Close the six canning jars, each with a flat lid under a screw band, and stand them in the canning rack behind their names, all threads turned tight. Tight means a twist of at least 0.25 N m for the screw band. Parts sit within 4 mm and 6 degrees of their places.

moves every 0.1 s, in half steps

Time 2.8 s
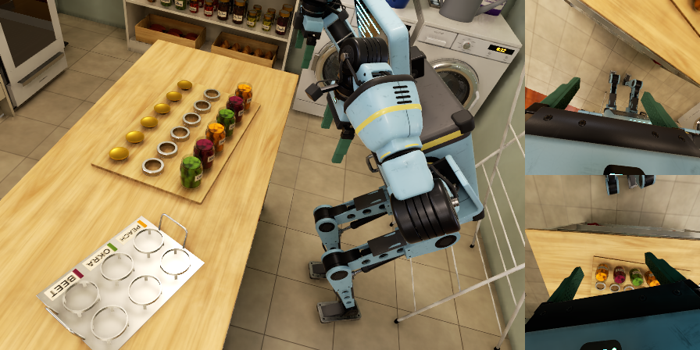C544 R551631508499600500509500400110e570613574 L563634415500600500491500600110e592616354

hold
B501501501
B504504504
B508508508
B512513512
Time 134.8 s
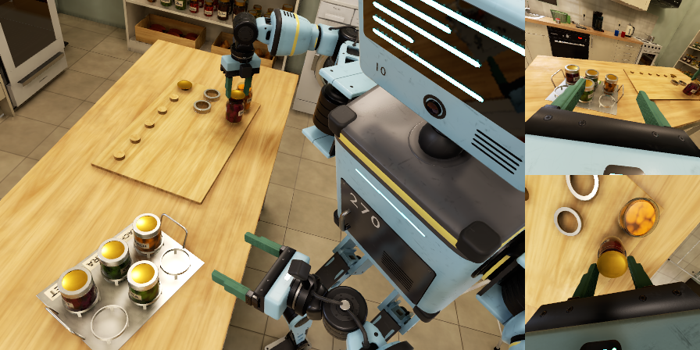C544 R506670507500600499589500546052e584616506 L510648344416517552553500585092e594638248

R500510500
R500508500e500510500
R500506500500500500505
hold
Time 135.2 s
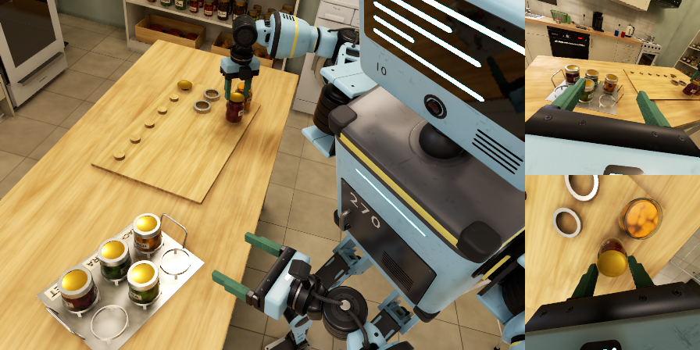C544 R506672507500600500589500546057e584618506 L510648344416517552553500585092e594638248

R500500500
R497488501
R491476503
R464476510
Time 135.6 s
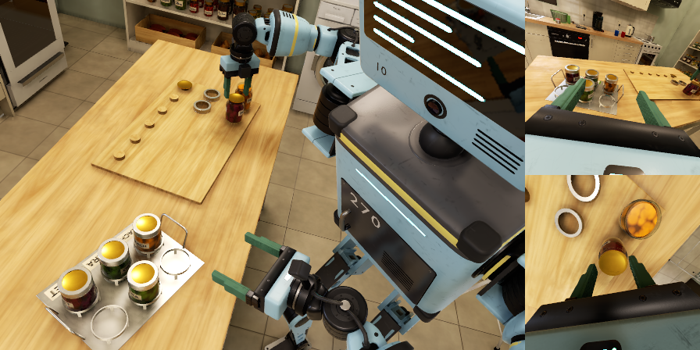C544 R505670507500600499589500546057e583617507 L510648344416517552553500585092e594638248

R436482520502500501516
R412500527
R403520529e402506509
R416546525e416516504
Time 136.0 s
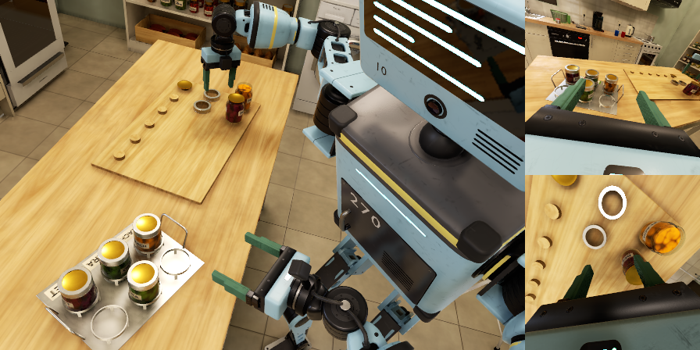C544 R488669512500600500589500546073e566616509 L510648344416517552553500585092e594638248

R436566520
R463570512
R484560506
R496542502
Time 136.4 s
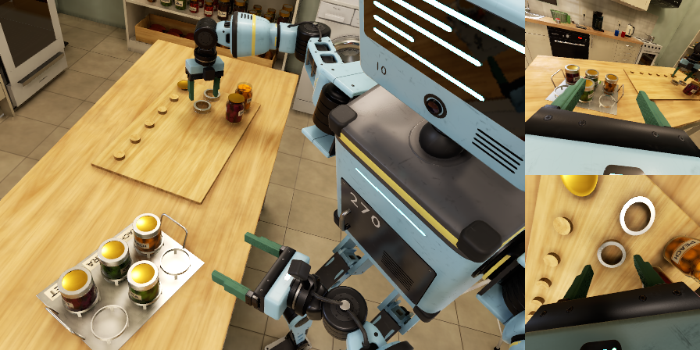C544 R479683515500600500589500546073e556619509 L510648344416518552553500585092e594638248

R500526500500500500500
R500512500
R500504500
hold
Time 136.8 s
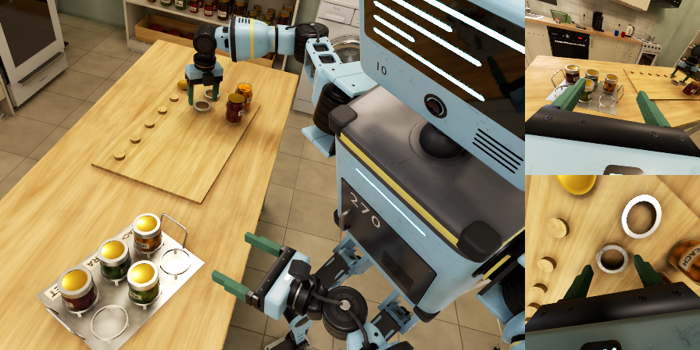C544 R479686515500600500589500546073e555619509 L510648344416517552553500585092e595638248

hold
hold
R499510502
R499522502
R499526502
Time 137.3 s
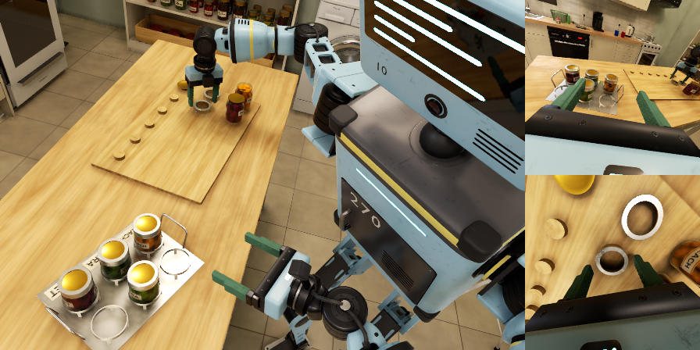C544 R479689515500600500589500546073e555620509 L510648344416517552553500585092e595638248

R499524502
R500518500
R500510500
Re503508499
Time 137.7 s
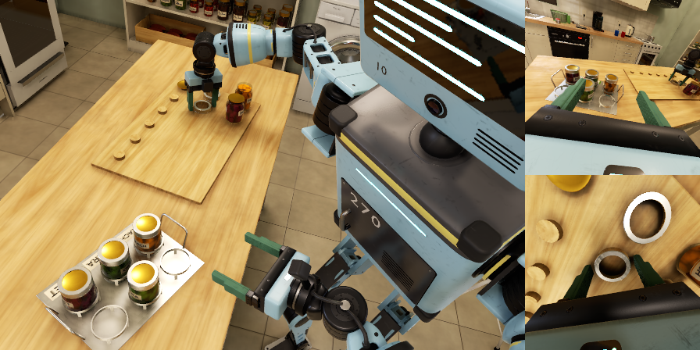C544 R478693515500600500589500546073e554620508 L510648344416517552553500585092e595638248

R500502500
hold
R500500500500500500476
hold
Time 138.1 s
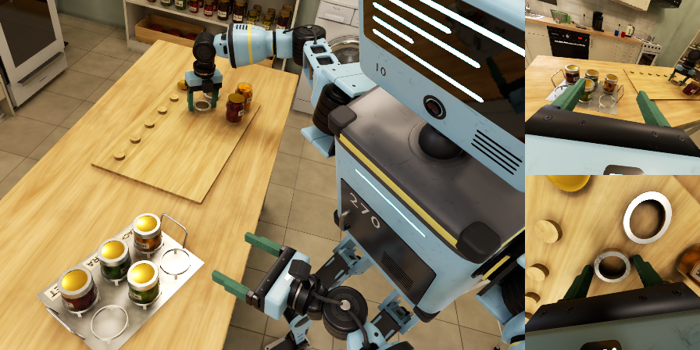C544 R478693516500600500589500546068e554621508 L510648344416517552553500585092e594638248

hold
hold
R500498500
R500488500500494500500
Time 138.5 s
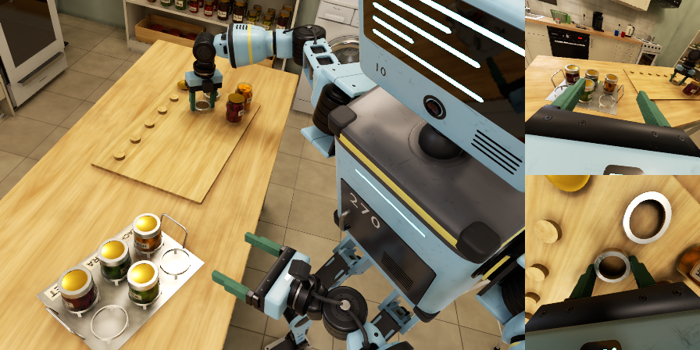C544 R479693516500600500589500546059e554621508 L510648344416517552553500585092e594638248

R500472500500484500500
R504448498500474500500
R509426497500468500500
R524414492500466500500e532486502
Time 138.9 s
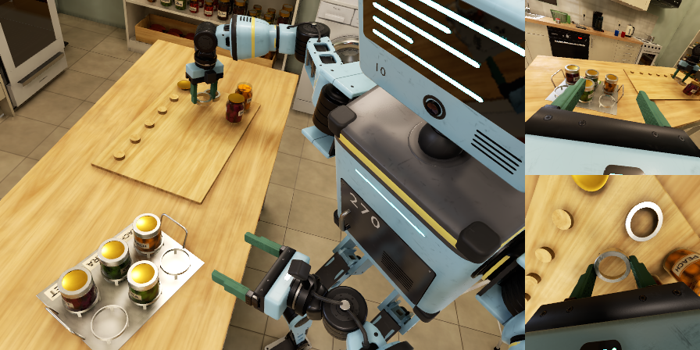C544 R479685515500600500582500558059e557618509 L510648344416517552553500585092e594638248

R539414488500466500500e547488502
R561432481500464500500e562490501
R579454476498464499500e574492497
R586478473498464499500e582498492
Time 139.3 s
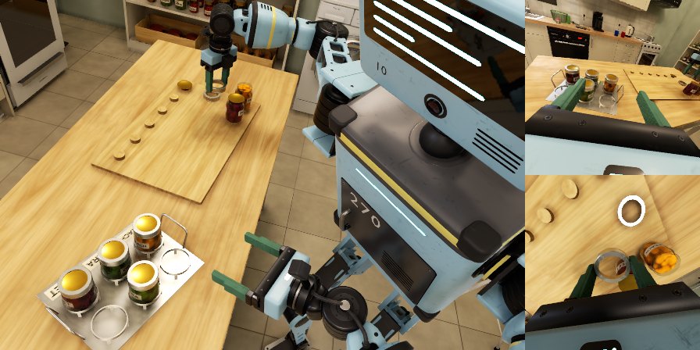C544 R492667512500600501561500579059e570616509 L510648344416517552553500585092e594638248

R580494474498464499500e577500489
R565502479498464499500e561502488
R550504483498466499500e548504489
R532504488498472499500
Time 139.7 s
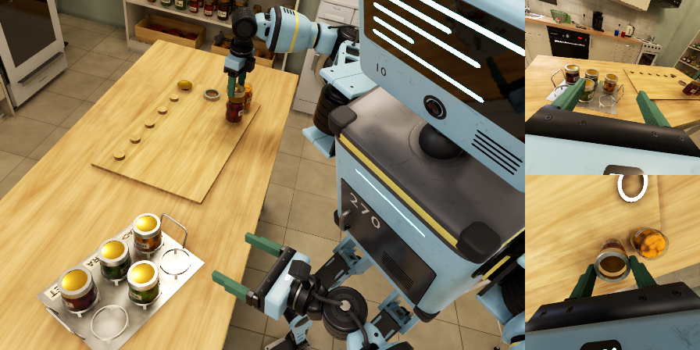C544 R506667507500600500538500593059e584616506 L510648344416518552553500585092e594638248

R519502493498480499500
R509502497
R504500498500498500500
hold
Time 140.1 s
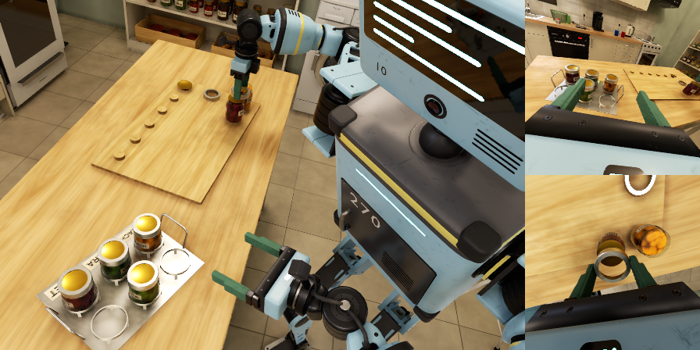C544 R509667506500600500529500596059e587616506 L510648344416517552553500585092e594638248

hold
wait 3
R493504503
R487506506
R485510504
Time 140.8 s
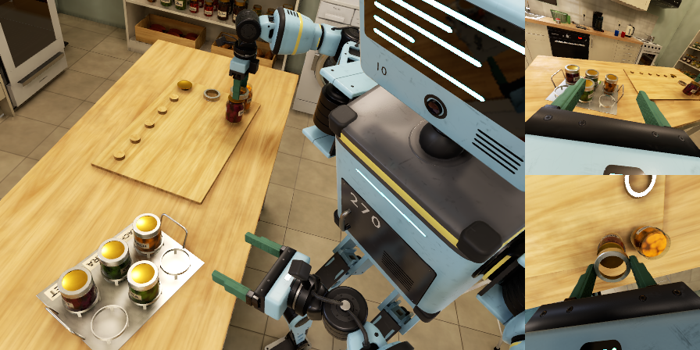C544 R508668507500600500530500596059e585616506 L510648344416517552553500585092e594638248

R489512502
R496512502
R499514502
R500516500
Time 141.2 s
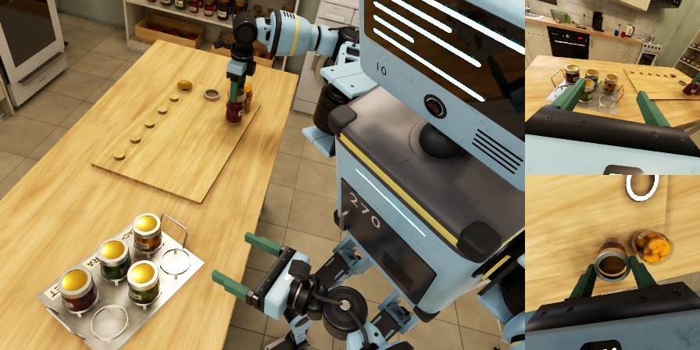C544 R506670507500600500530500596059e584617506 L510648344416517552553500585092e594638248

R500516500
hold
hold
R500500500
hold
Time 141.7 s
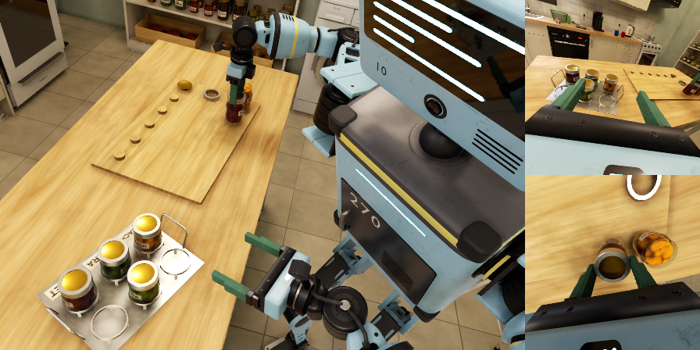C544 R506673507500600500530500596059e584617506 L510648344416517552553500585092e594638248

hold
R500504500
R500508500500504500500
R500510500500530500500e500510500
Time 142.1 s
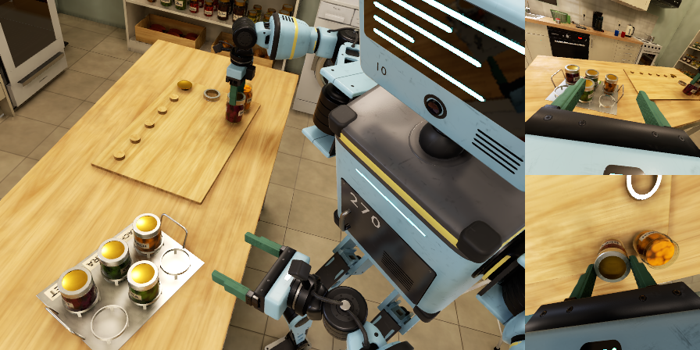C544 R506674507500600500533500594059e584618506 L510648344416517552553500585092e594638248

R500506500500562500500e503510499
R500506500500588500500
R500508500500602500500e498506499
R500508500500608500500e498510499
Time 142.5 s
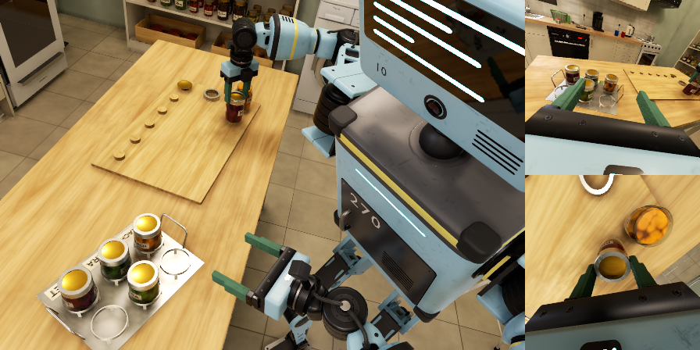C544 R506674507500600500584500555059e584619506 L510648343416517552553500585092e594638248

R502506501500610500500e498508499
R502506501501610498500
R502506501501610498500e500506500
R502508501501610498500
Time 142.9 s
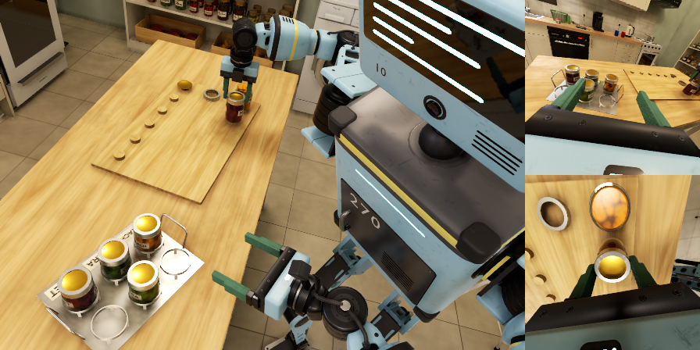C544 R506674507499600500597501477059e584620506 L510648344416517552553500585092e594638248

R502508501501610498500e500508500
R502508501501610498500e500508500
R502508501499610497500e500506500
R502508501499610497500e500506500
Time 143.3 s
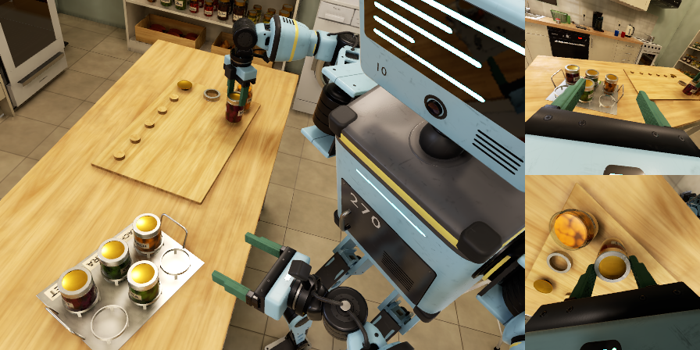C544 R506674507499600500551501414059e584621506 L510648343416517552553500585092e594638248

R502508501499610497500e500506500
R502508501499610497500e500506500
R502508501499610497500e500506500
R502508501499610497500e500506500
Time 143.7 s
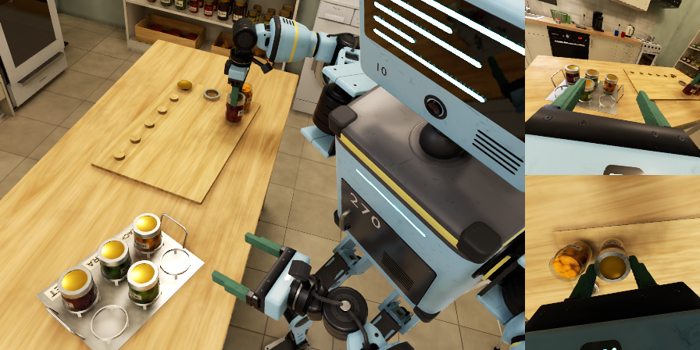C544 R506674507499600500473500404059e584622506 L510648343416517552553500585092e594638248

R500508500499610497500e500510500
R500508500499610497500e500508500
R502508501499610497500e500506500
R502508501501610498500e503508499
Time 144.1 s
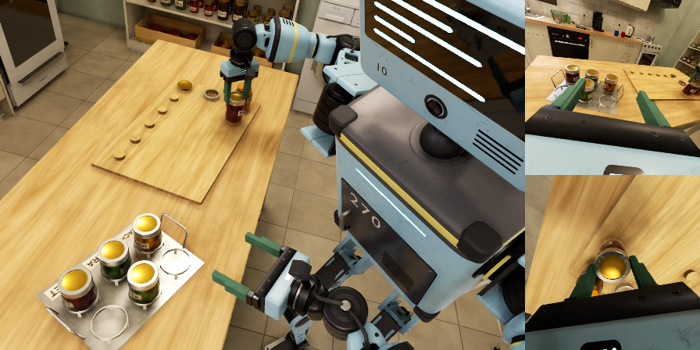C544 R506674507500600500417500444059e584623506 L510648344416517552553500585092e594638248

R502508501501610498500e503506499
R500508500499610497500e503508499
R500508500499608497500e496510499
R500508500499596497500e496510499
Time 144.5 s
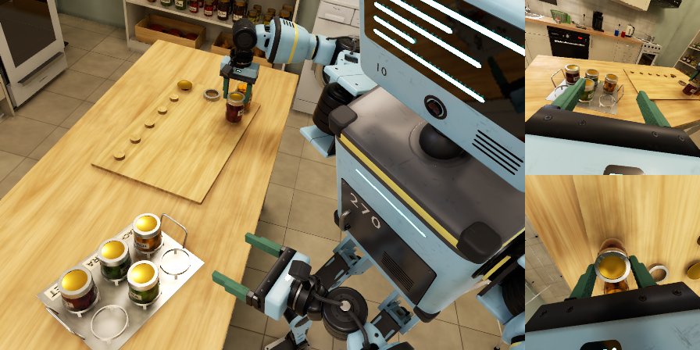C544 R506674507499600500404499529059e584625506 L510648343416517552553500585092e594638248

R503508499499580497500e503506499
R503508499499548497500e500504500
hold
R502508501499504497500
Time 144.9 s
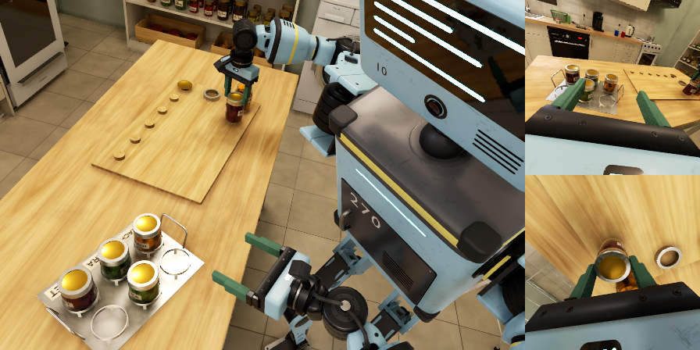C544 R506674507499600500416499555059e584625506 L510648344416517552553500585092e594638248

hold
R502506501499496497500
R502498501499478497500
R501488498498454499500
R498480482498426499500e496492502
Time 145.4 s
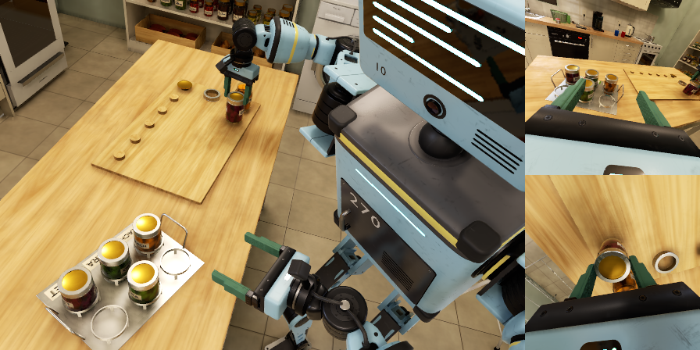C544 R506674507500600500408500540059e584624506 L510648344416518552553500585092e594638248

R494476462500404500500e491494503
R488476439500394500500e482492505
R485476422499392502500e472494505
R483478407499392502500e468494508
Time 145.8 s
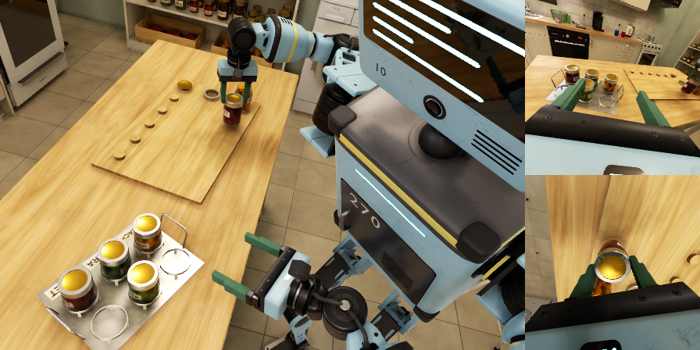C544 R504669495500600500406500466059e581623507 L510648344416518552553500585092e594639248

R482476401500392500500e453492509
R481478398498392499500e443494510
R481478398498394499500
R481480398500394500500e426470506
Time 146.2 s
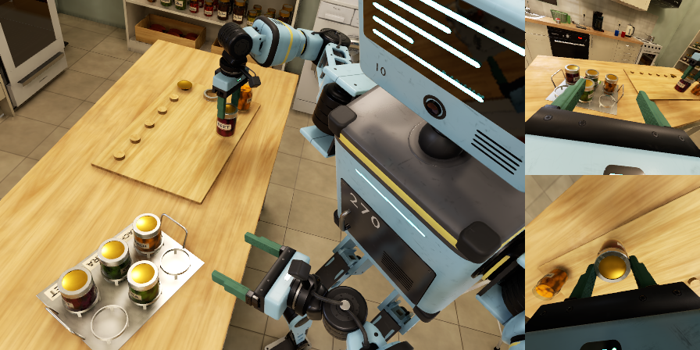C544 R500664473500600500459500409059e568621509 L510648344416517552553500585092e594638248

R483482400500392500500e418470500
R481482398498392499500e407486495
R481480398497394501500e398498487
R479480399497394501500e391500480
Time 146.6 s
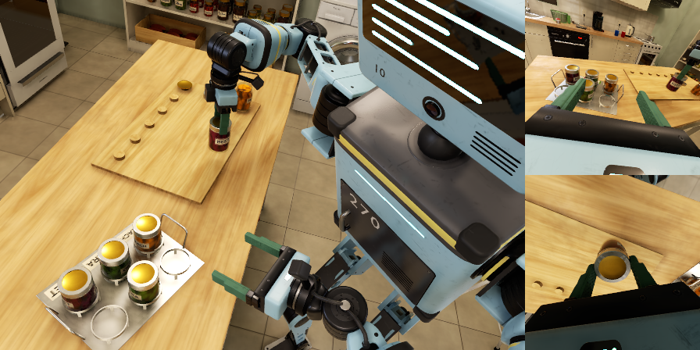C544 R496661451500600500537500407059e549617508 L510647344416517552553500585092e594638248

R481482398498392499500e383496467
R481482398500392500500e383498460
R481480398499394502500
R480480400498394499500
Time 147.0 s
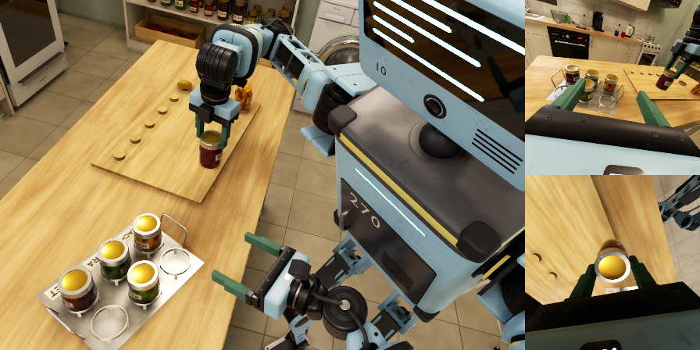C544 R493657432500600500589500454059e523616499 L510648344416517552553500585092e594638248

R480484400498394499500
R480484397497394501500
R481482398499392502500e410486415
R481482398500392500500e417486408
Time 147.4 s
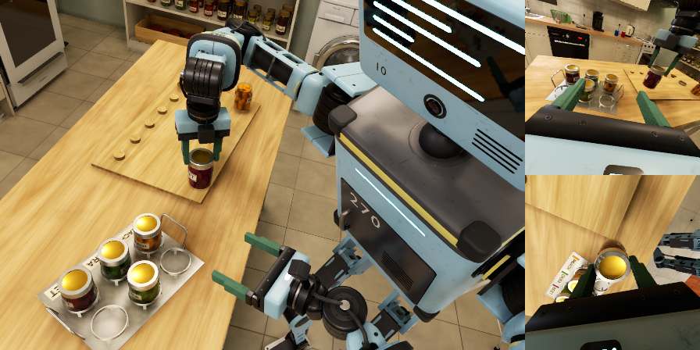C544 R489654409500600500595500531059e502614482 L510648344416518552553500585092e594638248

R481482398500394500500e428484406 L499500502
R481484398498394499500e438488403 L488504507
R480482397497392501500e448488402 L473508518
R480488400498392499500e455496402 L449522533
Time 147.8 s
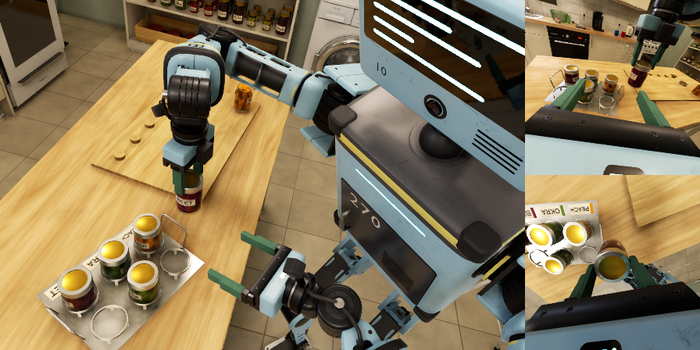C544 R485650385500600501534499594059e488611461 L507649345416518552553500585092e592640250

R479484402497392501500e465490402 L428520546
R483490414498392499500e474496417 L414530556
R485490430497396501500e483496428 L411528558
R491496453497416501500 L413528557
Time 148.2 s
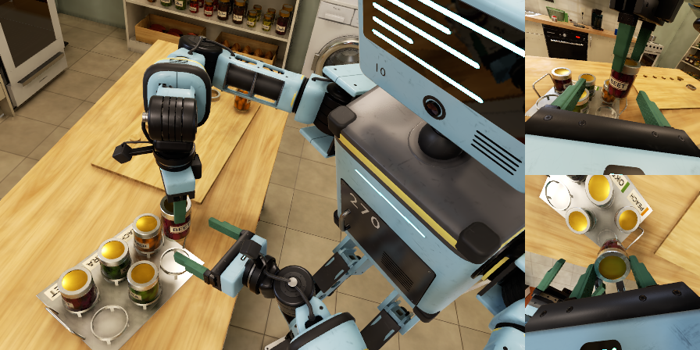C544 R482648367501600501465500594059e482610442 L492654355416517552553500585092e577644263

R495498472497440501500 L421524553
R496500488500468500500 L442522540e460508553
R498498496500488500500 L463512526
R500498500 L483506510
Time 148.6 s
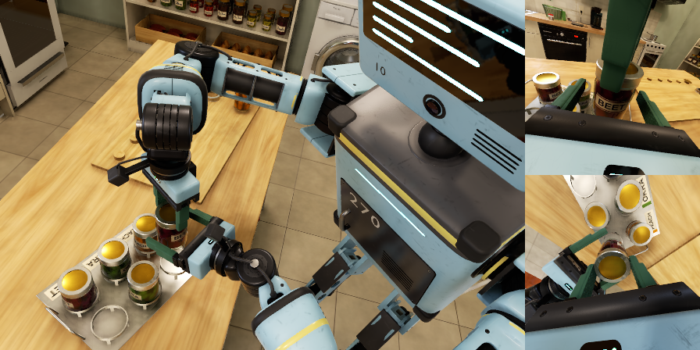C544 R480648362500600500432500574059e481611438 L477658365416517552553500585092e568646274

L496502502
hold
hold
L498500499500500500479
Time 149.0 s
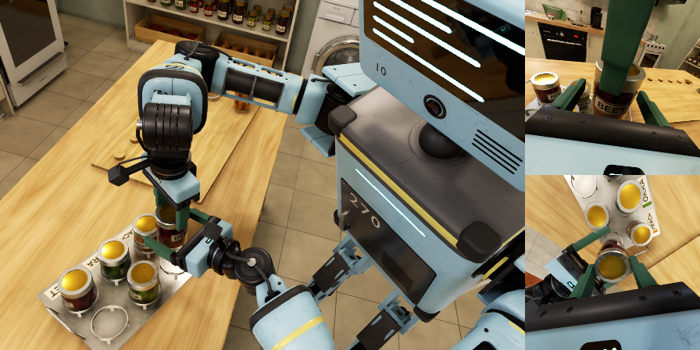C544 R481648362500600500432500574059e481611438 L476659366416517552553500585092e568646275

L497500501500500500462
L497500501
hold
hold
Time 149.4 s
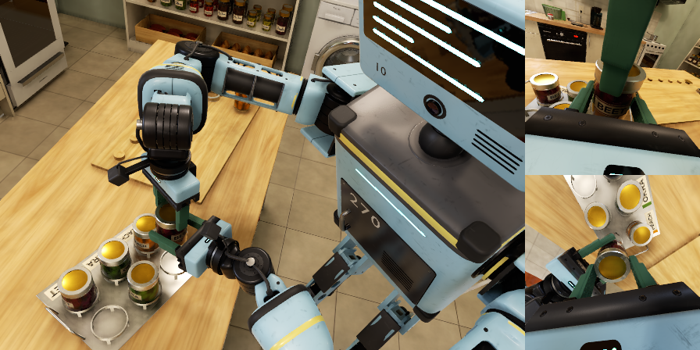C544 R480648362500600500432500574059e481611438 L475659366416517552553500585060e567646275

R502498501500506500500
R502498501500532500500
R502498501502564501500
R500498500502590501500e501492503
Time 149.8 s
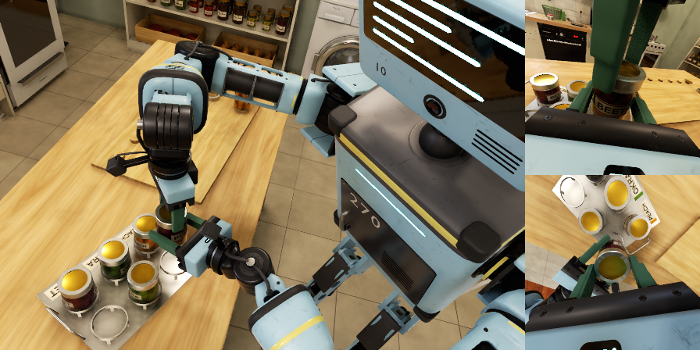C544 R481648362500600500459500591059e481611438 L475659366416517552553500585060e567646275

R500500500502606501500
R500498500500612500500
R502498501502612501500e501490498
R502498501502612501500
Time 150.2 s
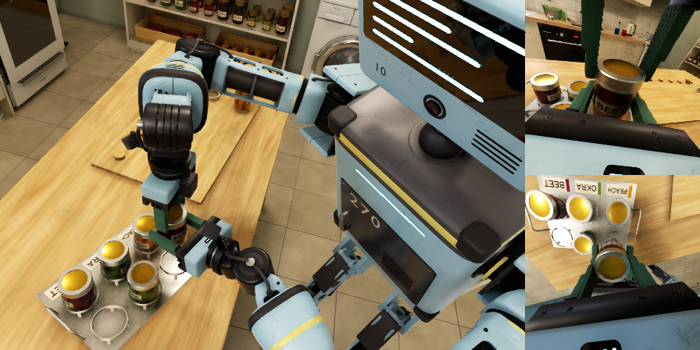C544 R480648362500600500539500592059e481609438 L475659366416517552553500585060e567646275

R500498500500614500500
R500500500500614500500e501492498
R500498500502612501500
R500498500502612501500
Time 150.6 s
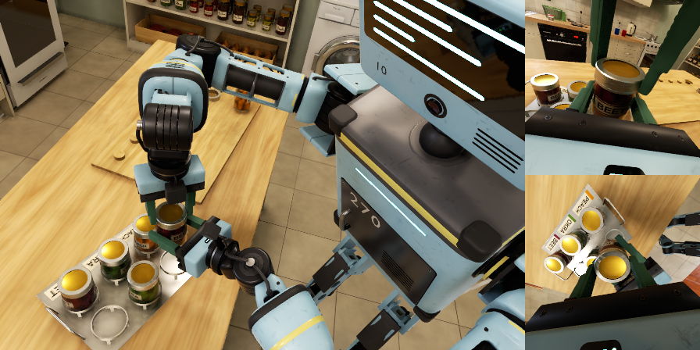C544 R480648362500600500591500542059e481608438 L475659366416517552553500585060e568646275

R500500500500614500500e501490498
R500498500500614500500
R501498503502612501500
R501498503502612501500e502490501
